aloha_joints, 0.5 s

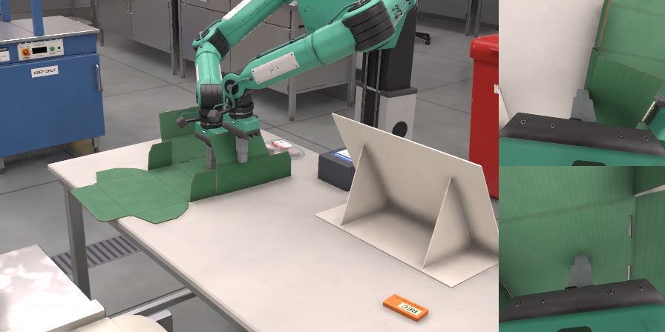R joints 55 6 -84 73 -124 82 -119, 557 62 15, 1 0 -100, 11 -99 0, 0. L joints 86 44 -116 100 85 -64 62, 550 246 101, -5 -1 -100, 9 -100 0, 0. Torso joints 773. Base. Camera 1315 1728 759, -43 -82 -38, -88 47 1
[1.500, 0.770, -2.018, 1.737, 1.478, -1.110, 1.084, 0.00, 0.964, 0.096, -1.465, 1.272, -2.170, 1.433, -2.069, 0.00, 0.773, 0.000, 0.000, 0.000]

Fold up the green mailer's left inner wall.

[1.494, 0.961, -2.043, 1.789, 1.448, -1.082, 0.952, 0.00, 0.958, 0.096, -1.468, 1.265, -2.174, 1.423, -2.070, 0.00, 0.772, 0.000, 0.000, 0.000]
